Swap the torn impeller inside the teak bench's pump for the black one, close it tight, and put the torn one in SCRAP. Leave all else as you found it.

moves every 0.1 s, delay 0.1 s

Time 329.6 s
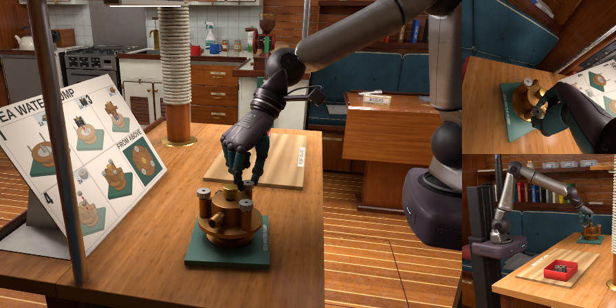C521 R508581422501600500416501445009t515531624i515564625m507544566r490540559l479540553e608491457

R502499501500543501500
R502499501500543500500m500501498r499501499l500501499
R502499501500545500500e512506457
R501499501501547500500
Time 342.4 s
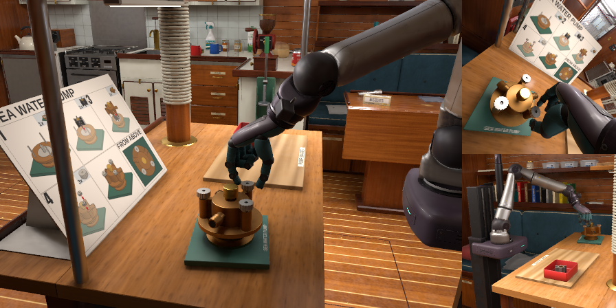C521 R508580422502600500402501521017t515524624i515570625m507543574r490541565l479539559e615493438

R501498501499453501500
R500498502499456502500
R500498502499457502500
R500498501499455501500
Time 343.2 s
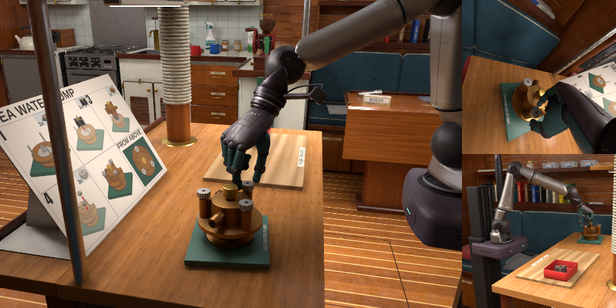C521 R508580422500600502446501416017t515524624i515570625m507543574r490540566l479539560e603493461

R500500499498430500500
R501501500498427499500
R501502501499427499500
R502502502499431499500t500505500i500495500
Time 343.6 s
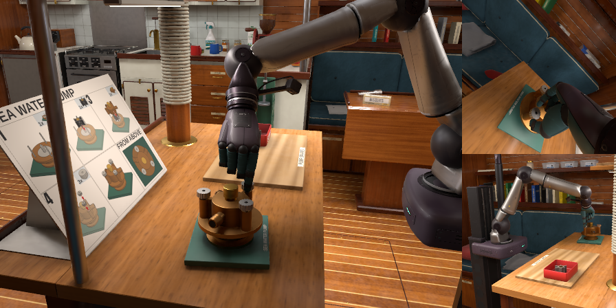C521 R508580422499600501517501401017t515524624i515570625m507543574r490540566l479539560e583504465

R501502501499450499500t500511500i501489500
R502501501499471499500t500511500i501489500
Rt501503499i501498499m500500499
Rt501512495i502489495m500500497r500501498l500500498
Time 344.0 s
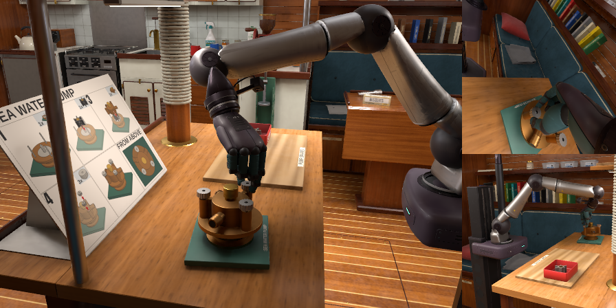C521 R508581422500600499559500419011t515528625i515564625m507543574r490540566l479539559e573512464

Rt502522491i503480491r500500497l501500497
Rt502520493i502483493m500500497r500500497
R501499501t502511497i502492497m500500497r500500497l501501497
Rt502508498i501494498m500500497r500500497
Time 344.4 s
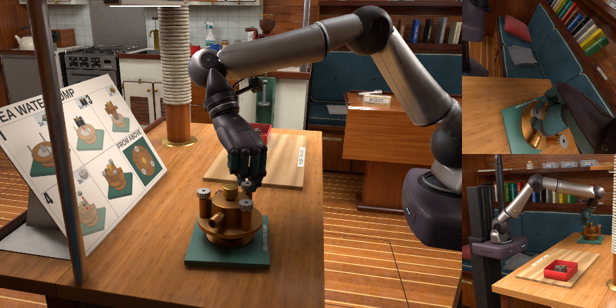C521 R508581422500600499559500419009t515529624i515563624m507544570r490540562l479539556e572512464

Rt502509497i501493498m500500497r500500497l500500498
Rm500500497r500500497l500500498
Rt501511498i501490498m500500497l500500498
R501499501500501500500m500500497r499501498l500501498
R501499501500508500500m500500497l500501498
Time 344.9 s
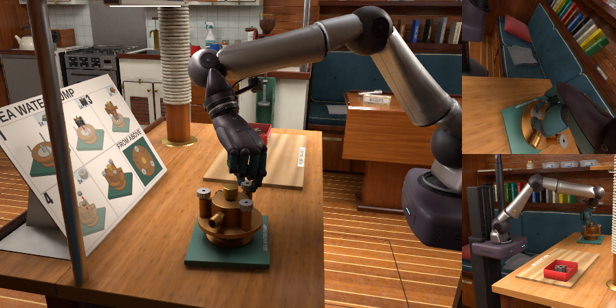C521 R508581422500600499559499419010t515529624i515563625m507544566r491540558l479540553e572512464

R501499501500517500500
R502499501500524500500t502511497m500501498r500501499l500501499e518484501
R502499501500526500500
R501499501500526500500
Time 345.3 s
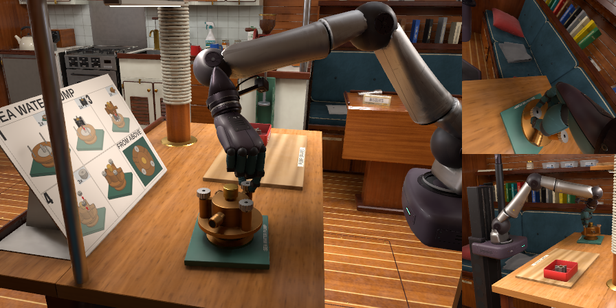C521 R508581422500600500542499409010t515529624i515564625m507544563r490541557l478541551e577508465

R501499501500526500500t502514496i502487496r500501499
R501499501500526501500t503517495i503485495
R501499501500526501500t502515495i502486495r500501499
R502499501500526501500t502511497i501490497
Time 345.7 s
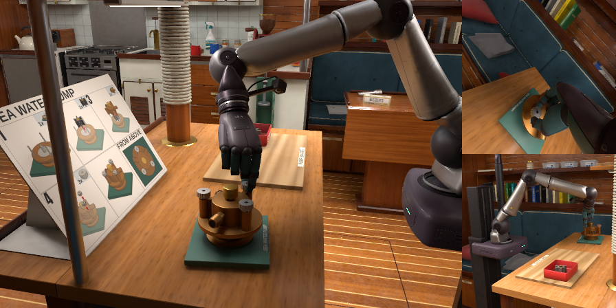C521 R508581422500600500512500401009t515530624i516563625m507545563r490542556l478542551e584503465

R502499501500526500500t503514496i502488496
R502499501500526500500t502511497i502490497
R501499501500526500500t502513496i502487496
R502499501500526500500t503516495i502484495
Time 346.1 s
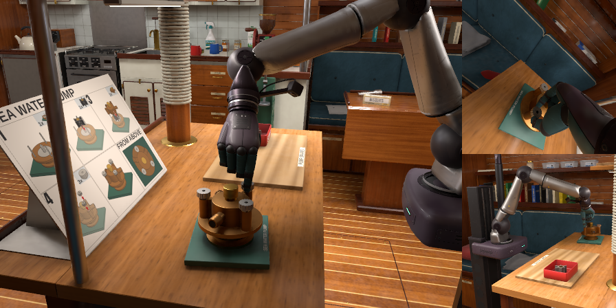C521 R508581422500600500481500402010t515530624i516564625m507545563r490543556l478542551e592498464

R502499501500526501500t504519494i503481494
R502499501500526501500t504522492i503479492
R501499501500527501500t505524491i504476490
R501499501500527500500t505525491i504475490
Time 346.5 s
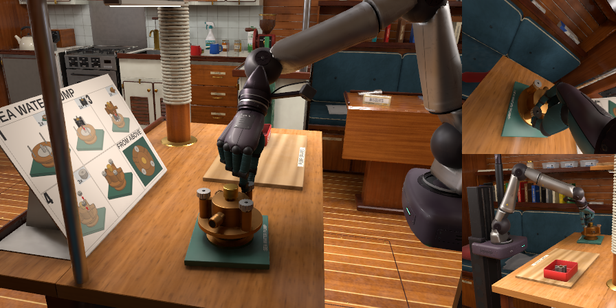C521 R508581422500600500452500412009t514530624i515563625m507545563r490543556l478542551e599495462

R501499501500526500500
R502499501500526500500
R502499501500525500500
R502499501500521501500t508525490
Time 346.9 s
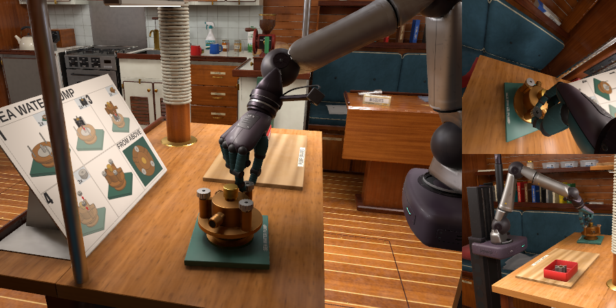C521 R508581422500600499427500431009t513530624i516563625m507545563r490543556l478542551e605492459

R501499502500515501500
R501499502500511501500
R501499502500509500500
R501499501500499500500
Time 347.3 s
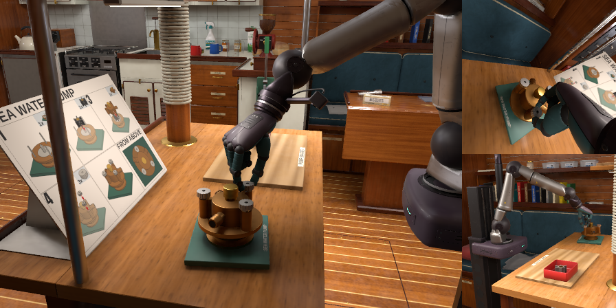C521 R508581422500600499415499447008t512531623i516564625m507545563r490543556l478542551e608492457

hold
Rt510525491i503476490
hold
hold
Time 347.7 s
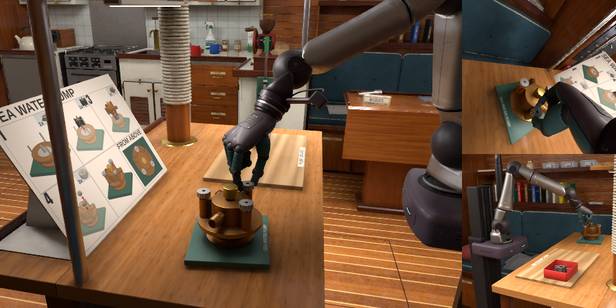C521 R508581422500600499417499444009t513530624i515563625m507545563r490543556l478542551e608492458

Rt507520493i503482493
Rt502507498i501494498
Rt500499500i500501500
Rt500497500i500503500
Rt500495500i499504500
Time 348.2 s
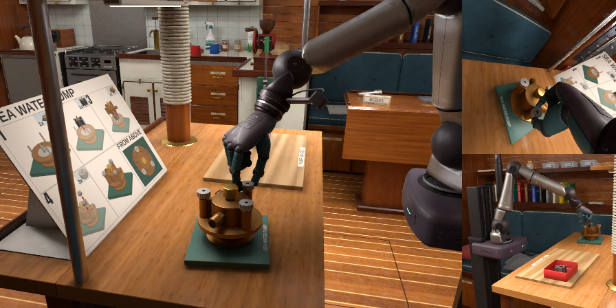C521 R508581422500600499417499444012t513528624i515566625m507545563r490543556l478542551e607492458

Rt501494500i499505500m500499505r500500503l501498502
Ri500504500m500498507r500499504l501498506
Rt501498500i500501500m499499509r500498507l500499504
R501497500t501500501r500499504l500499502
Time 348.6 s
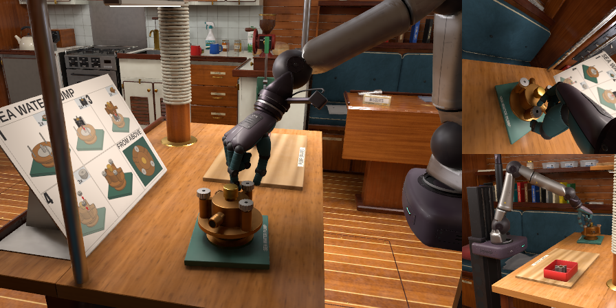C521 R508581423500600499417499444018t514523624i515570625m507543570r490541561l479540556e608492458

R502489500i500501501m500500502r500501503l500500502
R502479500t501499501i501503501m500501502r500500502
R503474501t501499500l500500502
R505474502t500496500i500503500r500500502l500500502
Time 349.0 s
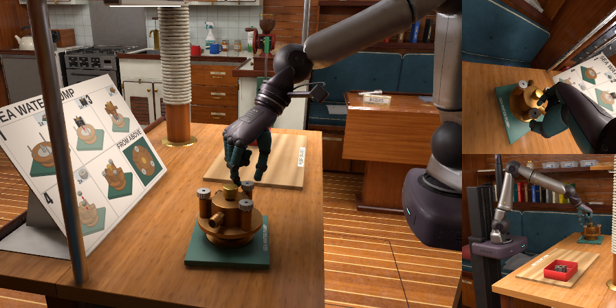C521 R508576422500600499417499444021t515522625i516572626m506543573r490541564l478539558e610491458

R507477503m500500501r500500502
R509480503t500495500i499504500r500499501
R510481503r500499501
R510481503t501496500i500504500
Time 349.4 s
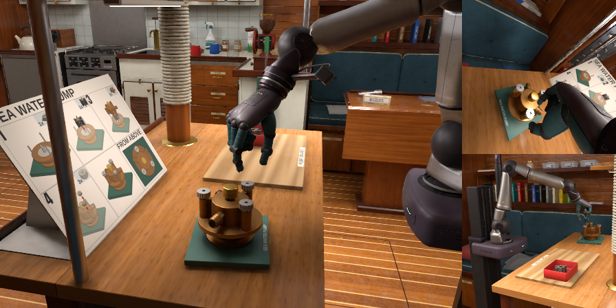C521 R511569423499600499417499444028t515517625i515576626m506543574r490540566l478539559e614490459

R511481503t500496500i500503500
R511481503t500496500i500504500
R511481503t500496500i500504500
R510481503t500496500i500504500
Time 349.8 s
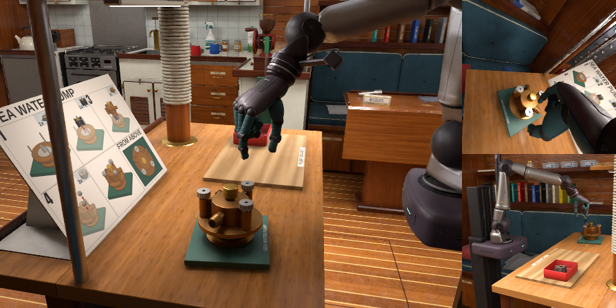C521 R514562424499600499417499444034t515513625i515581626m506543574r490540566l478539559e619489460

R510481503t500495500i500504500
R510481504t500494500i500505500
R511481504i500504500
R511481504t500495500i500506500
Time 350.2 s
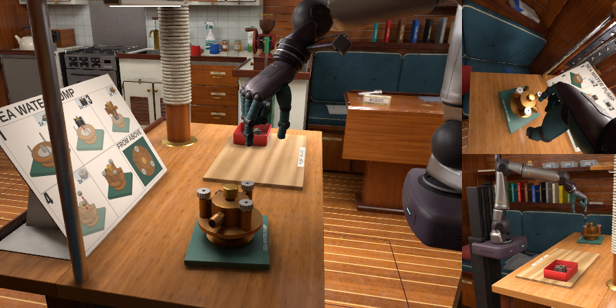C521 R517556425500600499417499444043t515507625i515587626m506543574r490540566l478539559e624488461

R511481503
R510482503t500495500i500505500
R510481503501500500500
R510481503t500495500i500505500
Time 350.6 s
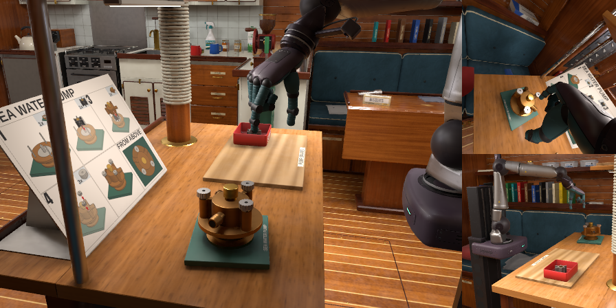C521 R520550425500600499417499444052t515501625i515593626m506543574r490540566l478539559e628488462

R511481503
R511481504t500495500i500504500
R510482504
R509483504
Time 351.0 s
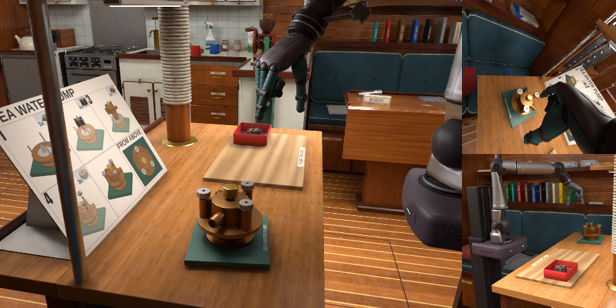C521 R524544426500600500417500444060t515495625i515598626m506543574r490540566l478539559e631488463

R507488502
hold
R502498501
hold
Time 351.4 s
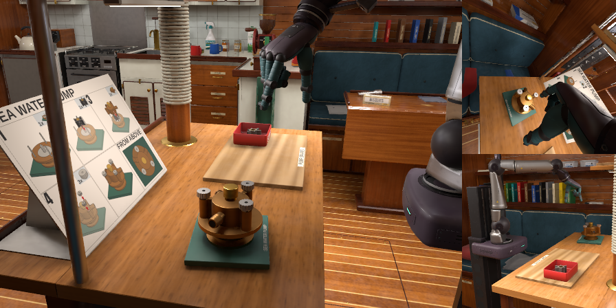C521 R525541426500600500417500444061t515495625i515598626m506543574r490540566l478539559e633488463

hold
hold
hold
hold
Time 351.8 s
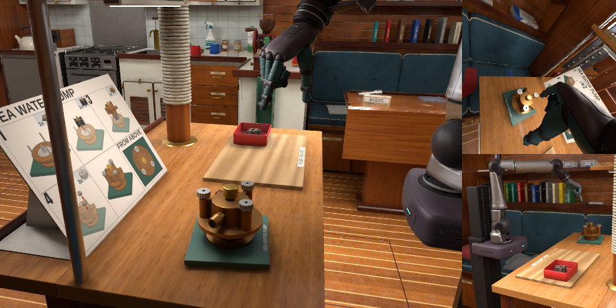C521 R525541427500600500417500444061t515495625i515598626m506543574r490540566l478539559e633488463

hold
hold
hold
hold
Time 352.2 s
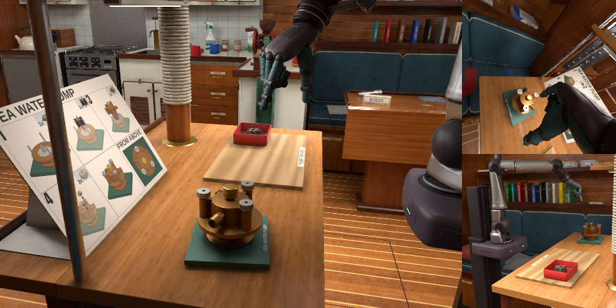C521 R525541427500600500417500444061t515495625i515598626m506543574r490540566l478539559e633488463

done
